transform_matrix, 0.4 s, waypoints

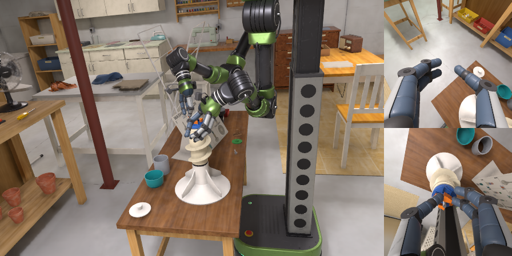R 390 274 394, 1 -5 -100, 52 -85 5, 16, tips 0 -16 145, 12 20 147, -12 13 148. L 316 551 422, 52 57 -64, 71 -70 -4, 24, tips 0 21 146, 12 -20 146, -12 -19 146. Base. Camera 90 1436 852, 22 -89 -41, -98 -20 -10
right matrix: 0.851 0.525 0.014 0.390 0.525 -0.850 -0.046 0.274 -0.012 0.046 -0.999 0.394; gripper: 0.016; thumb: 0.000 -0.016 0.145; index: 0.012 0.020 0.147; middle: -0.012 0.013 0.148
left matrix: 0.469 0.714 0.520 0.316 0.434 -0.699 0.568 0.551 0.769 -0.040 -0.638 0.422; gripper: 0.024; thumb: 0.000 0.021 0.146; index: 0.012 -0.020 0.146; middle: -0.012 -0.019 0.146
base: 0.000 0.000 0.000

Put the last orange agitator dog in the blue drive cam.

right matrix: 0.851 0.524 0.014 0.389 0.524 -0.850 -0.045 0.274 -0.012 0.045 -0.999 0.378; gripper: 0.001; thumb: 0.000 -0.014 0.144; index: 0.012 0.020 0.146; middle: -0.012 0.007 0.146
left matrix: 0.474 0.707 0.525 0.316 0.427 -0.706 0.565 0.551 0.770 -0.044 -0.637 0.422; index: 0.012 -0.021 0.146
base: 0.000 0.000 -0.001
